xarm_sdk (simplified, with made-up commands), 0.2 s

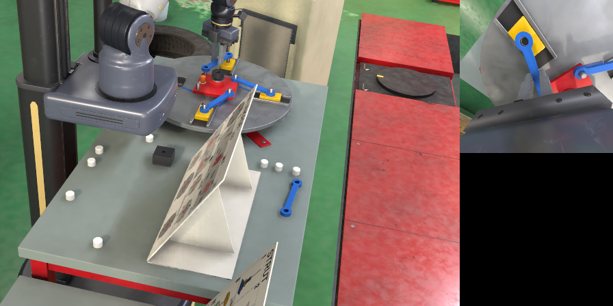R 231 407 99, -2 2 -100, 93 -38 -2, 16. Base. Camera 546 -1459 1011, -11 82 -56, 98 19 9
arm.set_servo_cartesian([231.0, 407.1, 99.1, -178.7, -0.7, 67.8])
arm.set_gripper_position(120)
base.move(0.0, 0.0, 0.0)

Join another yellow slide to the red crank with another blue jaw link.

arm.set_servo_cartesian([230.7, 407.3, 94.1, -178.7, -0.7, 67.9])
arm.set_gripper_position(4)
base.move(0.1, 0.0, 0.0)
